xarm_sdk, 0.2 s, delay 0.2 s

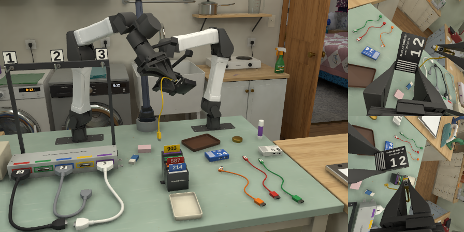R 321 56 315, 43 46 -78, 68 41 61, 10. L 267 90 257, 84 3 -54, 27 -89 37, 50. Camera 1367 -162 586, -91 19 -36, 21 98 0
right.set_servo_cartesian([320.5, 56.0, 314.6, 141.7, -7.5, 127.1])
right.set_gripper_position(115)
left.set_servo_cartesian([266.5, 90.5, 256.8, 145.7, -49.0, 44.4])
left.set_gripper_position(562)

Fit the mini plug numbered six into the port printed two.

right.set_servo_cartesian([320.4, 61.3, 310.1, 141.8, -7.5, 126.8])
right.set_gripper_position(1)
left.set_servo_cartesian([265.9, 86.4, 260.3, 145.1, -49.8, 43.9])
left.set_gripper_position(449)
